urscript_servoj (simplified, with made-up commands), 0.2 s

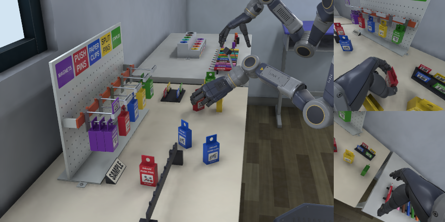R joints 66 46 -50 114 42 -98 10, 461 -324 982, 0 0 -100, 100 0 0, 96, tips 15 -12 123, 21 106 124, 4 106 125, -13 107 122, -28 104 102. L joints -21 20 -19 83 -38 -67 115, 574 -6 847, 57 -42 -71, -59 -81 0, 43, tips 15 -16 125, 24 -74 126, 7 -74 125, -10 -40 66, -21 -39 59. Torso joints 570. Base. Camera 385 1330 1388, 21 -89 -40, -98 -22 -3
right: servoj([1.1447, 0.7976, -0.8723, 1.9821, 0.7270, -1.7153, 0.1795])
right: rq_move(0)
right: set_thumb([0.015, -0.012, 0.123])
right: set_index([0.021, 0.106, 0.124])
right: set_middle([0.004, 0.106, 0.125])
right: set_ring([-0.013, 0.107, 0.122])
right: set_little([-0.028, 0.104, 0.102])
left: servoj([-0.3656, 0.3421, -0.3389, 1.4570, -0.6617, -1.1681, 2.0067])
left: rq_move(140)
left: set_thumb([0.015, -0.016, 0.125])
left: set_index([0.024, -0.074, 0.126])
left: set_middle([0.007, -0.074, 0.125])
left: set_ring([-0.010, -0.040, 0.066])
left: set_little([-0.021, -0.039, 0.059])
set_torso([0.570])
set_base([0.000, 0.000, 0.0000])

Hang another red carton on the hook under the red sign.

left: servoj([-0.3654, 0.3416, -0.3388, 1.4586, -0.6611, -1.1690, 2.0057])
left: rq_move(163)
left: set_thumb([0.015, -0.019, 0.125])
left: set_index([0.024, -0.071, 0.126])
left: set_middle([0.007, -0.071, 0.125])
set_base([0.000, 0.000, -0.0001])
